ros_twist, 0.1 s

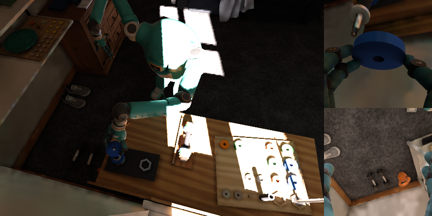R 225 -435 190, -1 -1 -100, 0 100 -1, 126, tips 0 -75 146, 12 74 147, -12 74 147. L 740 160 330, 49 -5 -87, -1 100 -6, 64, tips 0 44 145, 12 -41 147, -12 -34 146. Base. Camera 799 519 1181, -37 -30 -88, -56 83 -4

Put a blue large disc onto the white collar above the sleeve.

right_twist: {linear: {x: 0.000, y: 0.000, z: 0.000}, angular: {x: 0.00, y: 0.00, z: 0.00}}
right_gripper: {position: 0.126}
right_thumb: {thumb_x: 0.000, thumb_y: 0.000, thumb_z: 0.000}
right_index: {index_x: 0.000, index_y: 0.000, index_z: 0.000}
right_middle: {middle_x: 0.000, middle_y: 0.000, middle_z: 0.000}
left_twist: {linear: {x: 0.033, y: -0.134, z: 0.036}, angular: {x: 0.00, y: 0.00, z: 0.00}}
left_gripper: {position: 0.050}
left_thumb: {thumb_x: 0.000, thumb_y: 0.000, thumb_z: 0.000}
left_index: {index_x: 0.000, index_y: 0.000, index_z: 0.000}
left_middle: {middle_x: 0.000, middle_y: 0.000, middle_z: 0.000}
cmd_vel: {linear: {x: 0.000, y: 0.000}, angular: {z: 0.00}}
